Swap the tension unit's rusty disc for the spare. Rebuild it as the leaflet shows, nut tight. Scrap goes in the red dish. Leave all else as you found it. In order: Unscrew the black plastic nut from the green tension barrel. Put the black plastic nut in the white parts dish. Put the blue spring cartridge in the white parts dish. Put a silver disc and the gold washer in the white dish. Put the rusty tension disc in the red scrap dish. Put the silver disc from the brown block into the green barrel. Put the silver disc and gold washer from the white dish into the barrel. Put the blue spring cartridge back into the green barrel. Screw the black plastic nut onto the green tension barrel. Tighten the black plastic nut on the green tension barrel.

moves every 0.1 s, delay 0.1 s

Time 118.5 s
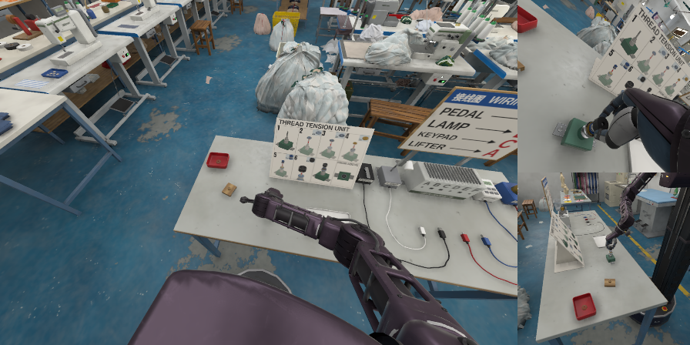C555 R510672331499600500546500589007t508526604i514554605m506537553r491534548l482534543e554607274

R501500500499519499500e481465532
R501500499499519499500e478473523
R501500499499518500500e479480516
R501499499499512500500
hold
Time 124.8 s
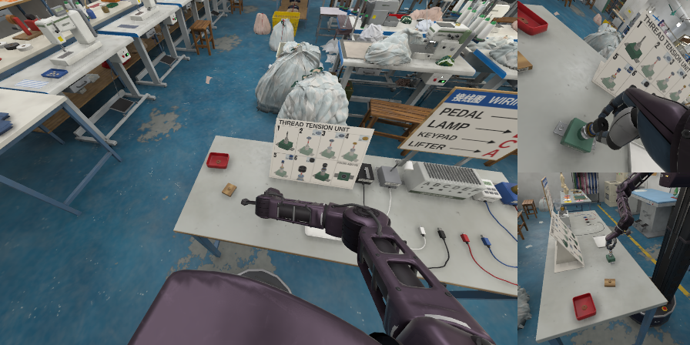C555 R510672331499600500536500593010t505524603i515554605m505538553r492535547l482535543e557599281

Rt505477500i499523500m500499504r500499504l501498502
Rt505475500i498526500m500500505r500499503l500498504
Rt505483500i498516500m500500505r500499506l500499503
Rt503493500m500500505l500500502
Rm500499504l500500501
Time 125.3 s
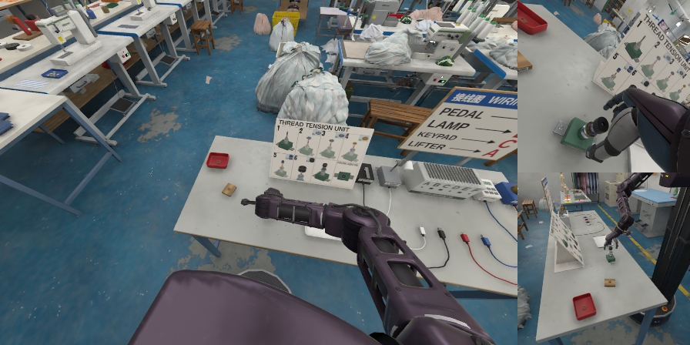C555 R510672331499600500536501593045t510501604i514580606m505537557r492534551l482533546e557599281

R499496499m500499503r500500502l500500501
R499488499l500500501
R500479500500498499500m500500501l500500501
R500473500500493499500l500500501
R500472500500489500500l501500502e517481507
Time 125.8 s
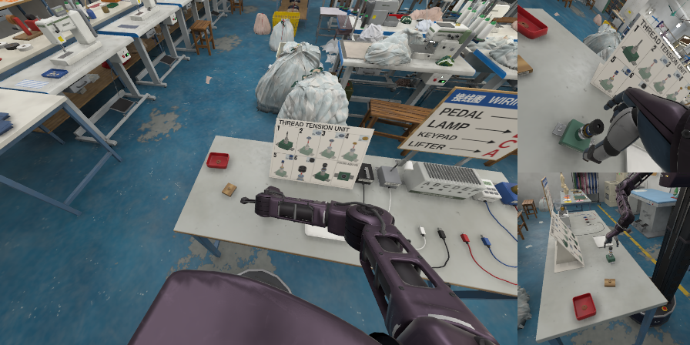C555 R510667331500600500535500594048t512497604i513581605m505536562r492534555l482533548e559597282

R499478499500485500500e517481507
R499485499500483500500e516483504
R499487500500482500500
R499487500500482500500
R500488499500482500500
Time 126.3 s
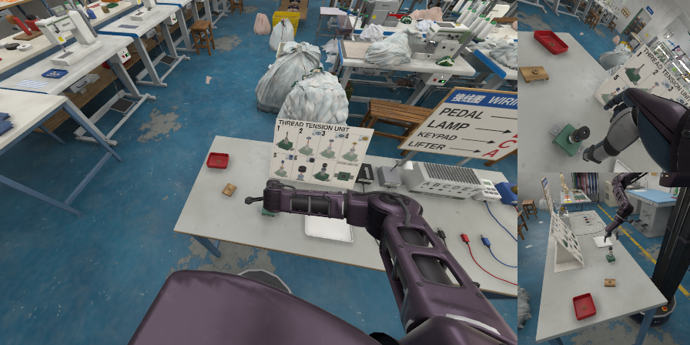C555 R509656331500600500508500600049t512497604i513581605m505537562r492534556l483533550e568588284

R499489499500483500500
R499490500500485500500
R499492500500488500500
R499494500500492500500
R499496500500495500500
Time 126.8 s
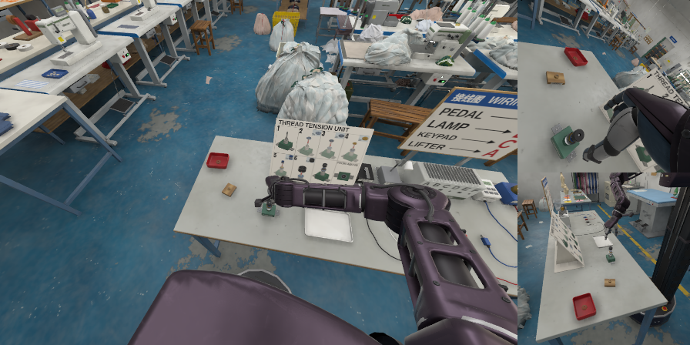C555 R510650331500600501478499598049t512497604i513581605m505537562r492534556l483533550e574581285

hold
hold
hold
hold
hold
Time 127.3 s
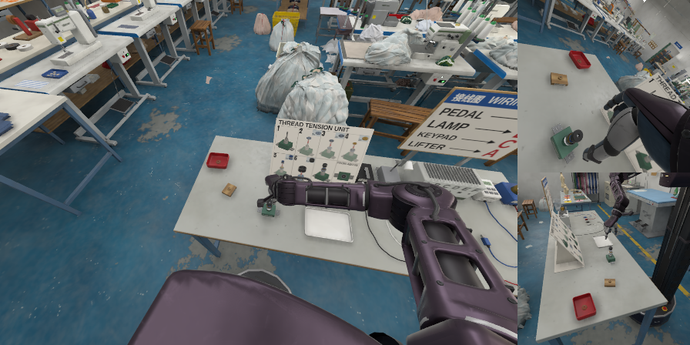C555 R510649331500600501474499597049t512497604i513581605m505537562r492534556l483533550e575580285

hold
hold
hold
hold
hold
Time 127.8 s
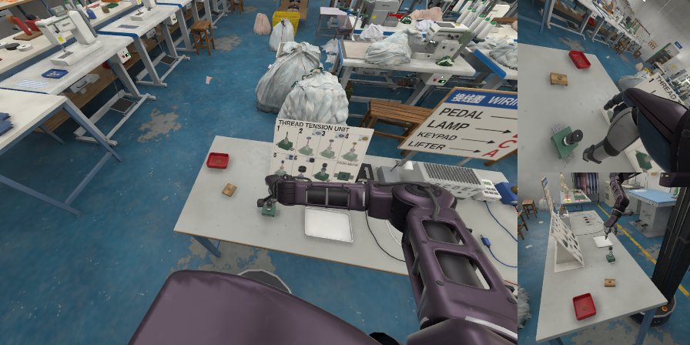C555 R510650331500600501474499597049t512497604i513581605m505537562r492534556l483533550e575580285

done
